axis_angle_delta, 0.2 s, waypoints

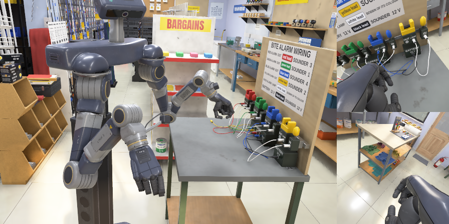R 423 -344 183, 19 18 -97, 70 -71 0, 8, tips 17 30 106, 18 63 108, 7 44 74, -10 40 66, -21 39 60. L 426 340 183, 18 -18 -97, -71 -70 0, 8, tips 17 -30 106, 18 -64 108, 6 -44 74, -10 -40 66, -21 -39 59. Base. Camera 722 -942 661, -40 85 -33, 90 44 5

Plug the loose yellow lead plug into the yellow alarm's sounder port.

right position: 0.0 0.1 0.0; gripper: 0.9; thumb: 0.0 0.0 0.0; index: 0.0 0.1 0.0; middle: 0.0 0.0 0.0; ring: 0.0 0.0 0.0; little: 0.1 0.0 -0.1
left position: 0.0 0.1 0.0; rotation: -0.82 0.07 0.57 0.2; gripper: 0.8; thumb: 0.0 0.0 0.0; index: 0.0 0.1 0.0; middle: 0.0 0.0 -0.1; ring: 0.0 0.0 0.0; little: 0.0 0.0 0.0
base: 0.0 0.0 0.0
